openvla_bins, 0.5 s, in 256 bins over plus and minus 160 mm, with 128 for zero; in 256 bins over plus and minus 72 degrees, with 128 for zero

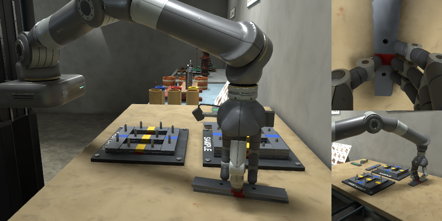R 159 145 649, 1 97 24, 30 -24 92, 15, tips 0 -21 176, 30 18 178, 0 18 179, -30 18 179. Base. Camera 334, -1 -97 -24

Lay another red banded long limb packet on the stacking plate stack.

111 80 133 128 126 128 1 128 128 128 128 128 128 128 128 128 128 128 128 128 128 128
